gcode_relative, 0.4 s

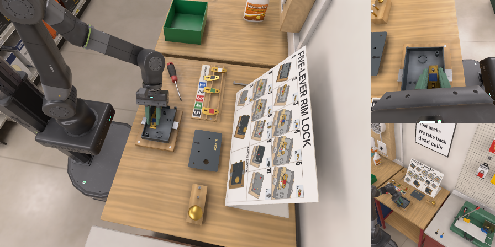R 459 -28 940, 3 -57 -82, -100 -6 0, 26. Base. Camera 681 -397 1672, -12 46 -88, 98 18 -4

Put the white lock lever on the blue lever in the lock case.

G91 G1 X0.0 Y0.3 Z0.0 A-0.1 B0.0 C0.0 S40.5
